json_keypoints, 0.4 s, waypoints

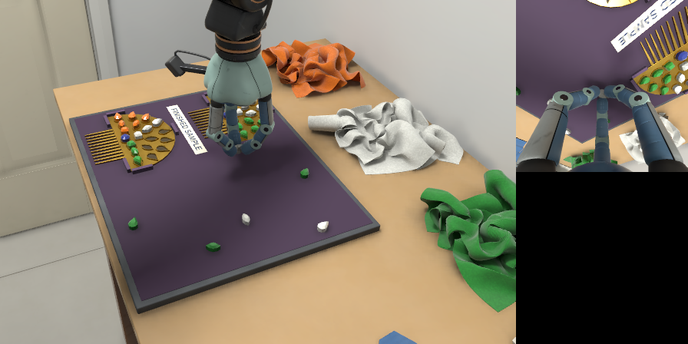R 546 199 860, 0 0 -100, 94 35 0, 9, tips 0 -12 147, 11 6 147, -11 7 147. Base. Camera 278 -388 1335, 36 69 -63, 90 -43 3
{"arm": {"points": [545.6, 199.6, 979.6, 532.5, 194.3, 859.6, 559.9, 204.5, 859.7], "thumb": [0.0, -12.3, 146.8], "index": [10.7, 6.2, 147.1], "middle": [-11.3, 7.0, 147.0]}, "base": [0.0, 0.0, 0.000]}

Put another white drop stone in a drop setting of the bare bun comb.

{"arm": {"points": [491.2, 272.3, 979.8, 481.6, 273.8, 859.7, 501.4, 270.8, 859.8], "thumb": [0.0, -9.9, 145.8], "index": [8.2, 4.1, 145.9], "middle": [-8.3, 5.0, 145.0]}}
